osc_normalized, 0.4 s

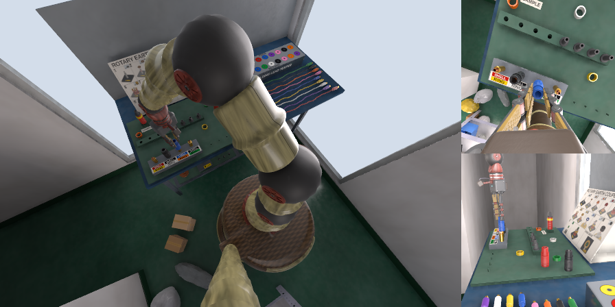R 509 206 1008, 2 2 -100, 39 -92 -1, 23. Camera 31 165 1736, 36 -20 -91, -48 -88 0

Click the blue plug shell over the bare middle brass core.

[-0.012, -0.008, -0.004, 0.001, -0.003, 0.000, 0.79]
